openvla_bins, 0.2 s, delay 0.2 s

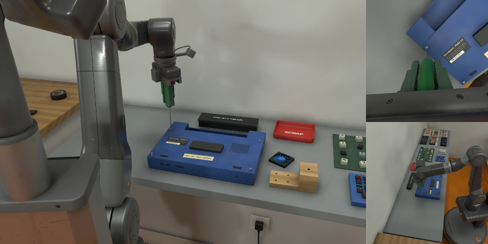R -47 -69 1121, 5 88 47, 49 38 -78, 24. Base. Camera 1438, -5 -88 -47

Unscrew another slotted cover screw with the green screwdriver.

128 129 129 131 186 159 0 128 128 128
